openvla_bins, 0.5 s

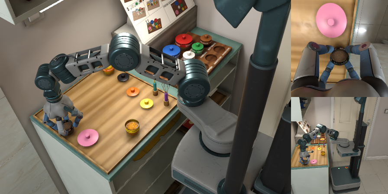R -320 114 1274, 7 70 71, -99 14 -4, 52, tips 0 -36 155, 36 0 155, 0 35 155, -35 0 155. Base. Camera 1838, -7 -69 -72

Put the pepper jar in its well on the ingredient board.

128 129 129 128 128 128 102 128 127 129 130 128 130 128 130 130 126 128 130 128 128 128
